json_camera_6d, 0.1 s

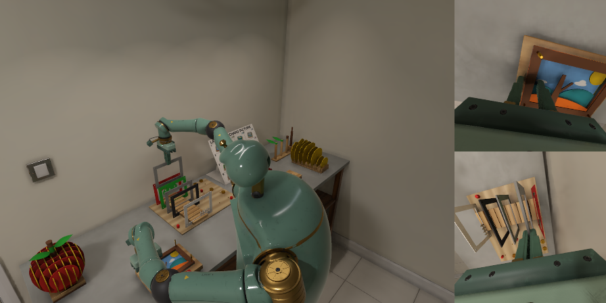R -321 58 1486, 1 90 44, -70 -31 65, 2. L -306 488 1088, 3 90 44, 72 -32 61, 28. Base. Camera 952, -2 -90 -44
{"right": {"position": [-0.321, 0.058, 1.486], "rotation": [-0.714, 0.311, -0.628, -0.700, -0.305, 0.645], "gripper": 0.002}, "left": {"position": [-0.306, 0.488, 1.088], "rotation": [-0.691, -0.302, 0.656, 0.722, -0.322, 0.613], "gripper": 0.028}, "base": [0.000, 0.000, 0.000]}

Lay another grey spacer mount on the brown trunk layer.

{"right": {"position": [-0.318, 0.030, 1.453], "rotation": [-0.714, 0.316, -0.625, -0.698, -0.254, 0.669], "gripper": 0.000}, "left": {"position": [-0.306, 0.489, 1.087], "rotation": [-0.692, -0.304, 0.655, 0.722, -0.321, 0.613], "gripper": 0.028}, "base": [0.000, 0.000, 0.000]}
